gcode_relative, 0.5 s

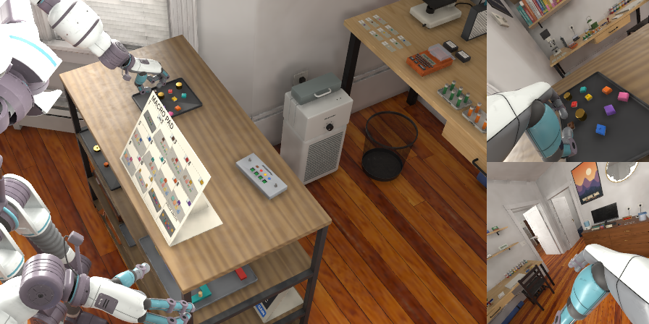R 653 -322 511, 41 70 -58, 88 -48 4, 119, tips 21 -14 152, 30 130 154, 6 130 155. L 144 730 22, 5 6 -100, -65 -76 -8, 11, tips 24 -36 133, 26 -79 135, 9 -54 93. Base. Camera 990 -926 1702, -18 63 -75, 95 30 2

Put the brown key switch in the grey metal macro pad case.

T2 G91 G1 X2.7 Y2.1 Z-20.2 A0.0 B0.0 C0.0 S10.5
T2 M100 (index) 0.3 -1.2 0.3
T2 M100 (middle) 0.0 0.0 1.2
